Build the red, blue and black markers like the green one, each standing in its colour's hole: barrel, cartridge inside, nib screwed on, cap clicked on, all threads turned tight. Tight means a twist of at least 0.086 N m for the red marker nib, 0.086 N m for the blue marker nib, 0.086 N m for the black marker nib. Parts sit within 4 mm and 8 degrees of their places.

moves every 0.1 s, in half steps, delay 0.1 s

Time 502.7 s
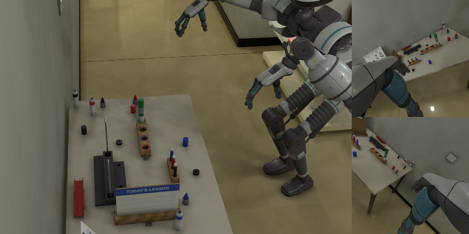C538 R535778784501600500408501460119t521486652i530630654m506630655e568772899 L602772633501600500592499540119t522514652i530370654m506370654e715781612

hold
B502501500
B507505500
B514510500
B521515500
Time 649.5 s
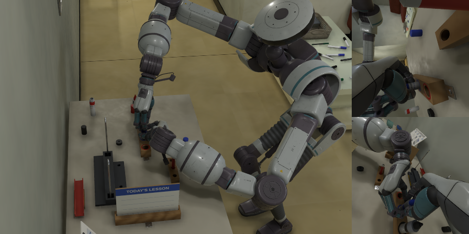C538 R480813640500600500463500407019t522537654i534576655m509576656e503740778 L482826639431553550441500419017t521461653i533424654m509424655e600820551

Rt501515495i499494497m499494496
R500500500500518500500t501515496i499493498e498508504
R500500500500546500500i499492498m500493498e493520495
R500500500500562500500
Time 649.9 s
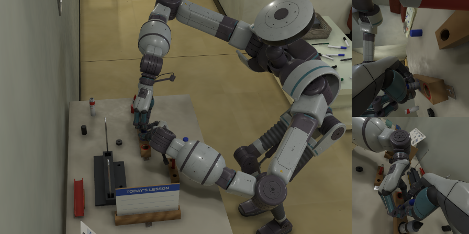C538 R480814641500600500449500414016t522539653i534577655m509577654e502742777 L482826639431553550441500419017t521461653i533424654m509425655e600820551

R500500500500570500500
R501500498500578500500
R501500498502586501500
R501500498502594501500e488468412
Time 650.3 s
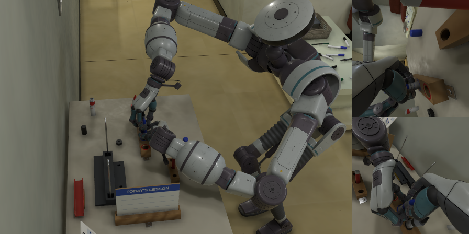C538 R480813641501600499410501456016t522539653i534576655m509576655e500740768 L482826639431553550441500419017t521461653i533424654m509424655e600820551

R500502500502600501500
R500502500504604500500
R498502499504604500500t501509498i499495499m500495498e494484384
R498502499504602500500t500502500i500499500m500499500
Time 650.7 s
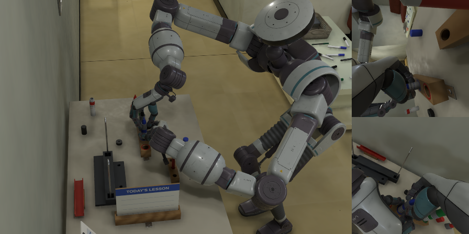C538 R480813641501600499402501521016t522539653i534576655m509576655e498736746 L482826639431553550441500419017t521461653i533424654m509424655e600820551

R500502500504590500500t500499500i500501500m500501500e510470402
R502502501504552500500
R503500499504504502500i500502500m500501500
R499500502502452501500t500500499m500502500e502490536
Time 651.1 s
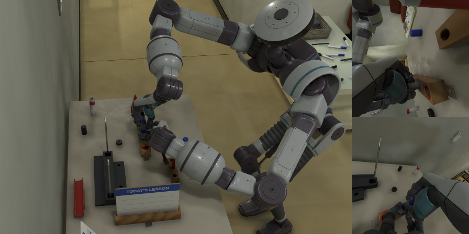C538 R480813640500600499424501565020t521536653i534577655m509577655e499732734 L482826639431553550441500419017t521461653i533424654m509424655e600820550

R499500502502414501500t500497500i500504500m500504500e498502580
R501500503500398500500t500493500i500507500m500508500
R501502503500396500500
R501498503498396499500t500497500m500504500
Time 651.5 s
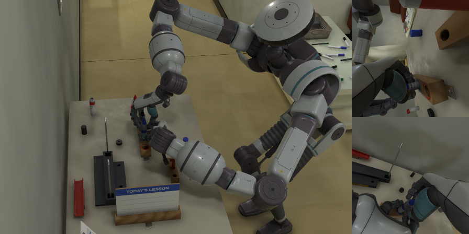C538 R480814640500600501400500509030t521532653i534583655m509583655e499734753 L482826639431553550441500419017t521461653i533424654m509425655e600820550

R502498501498398499500e510526611
R499498502496404500500t500501500
R499498502496412500500t500502500i499497500m500498500e513524580
R499498502496420498500t500505500i499494500m500495500e514510558
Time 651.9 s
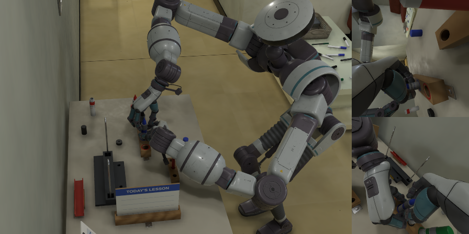C538 R480814641500600502419501441034t522531653i534585655m509585655e501739772 L482826639431553550441500419017t521461653i533424654m509425655e600820551

R498498499498428499500t500505500i500494500m500494500
R498498499497434501500t500504500i500494500m500494500e504518526
R498498499496452500500t500504500i500493500m500494500 Lt502486496
Rt500504500i500493499m500499499
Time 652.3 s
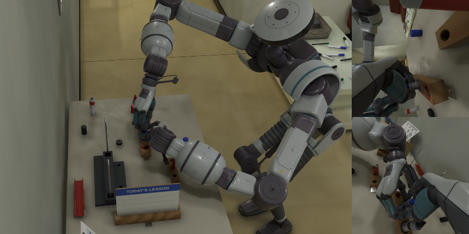C538 R480814641499600501459500409022t522536653i534579655m509579655e503741778 L482826639431553550441500419017t521461653i533424654m509424655e600820550

Rt500504500i500499499m500501499
Rt500502499i499496499m500497499
Rt501508498i499493498m499494499
Rt501513496i498489497m499491497
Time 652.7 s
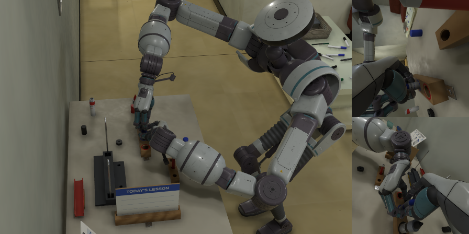C538 R480813641499600500463500407019t522538653i534577655m509577654e503742778 L482826639431553550441500419017t521461653i533424654m509424655e600820550

R499500502501506498500t502518494i498488496m499490496 Lt502482495i498513496m500507497
R500500500501528498500t502523492i498487495m500489495e495518498 Lt503478493i498515495m500509496
R500500500502552501500t502516495i498490497m500492497e488540493 Lt503477493m500510496
R500500500502566501500t502518495i498489497m500491497e486536483
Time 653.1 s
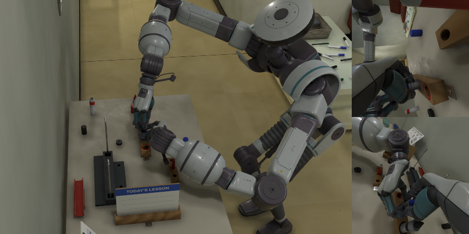C538 R480814641500600500445500416015t521539653i534575655m509575654e501746778 L482826639432553550441500419016t520461653i533424654m509425655e600820551

R500502500500576500500t503521493i497488496m499490496
R501500498500582500500t503524492i497486495m499489495
R501500498502590501500
R501502498502598501500i498487495e485472404
